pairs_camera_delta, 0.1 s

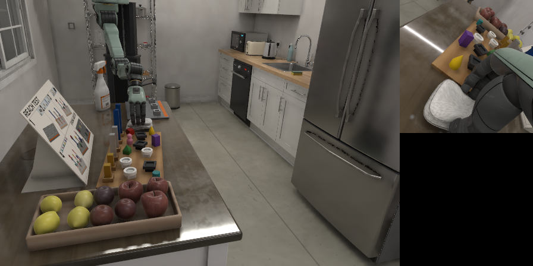R -286 -63 1414, -2 96 29, 20 29 -93, 49, tips 19 17 149, 27 85 151, 5 85 151, -16 91 146. Base. Camera 1462, 4 -92 -39

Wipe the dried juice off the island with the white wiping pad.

position x=+4 y=+1 z=+4 grip=-15 thumb thumb_x=+0 thumb_y=+9 thumb_z=+0 index index_x=+0 index_y=-3 index_z=-1 middle middle_x=+0 middle_y=-3 middle_z=-1 ring ring_x=+0 ring_y=-1 ring_z=+0 | base forward=+0 left=+0 turn_left=+0.0
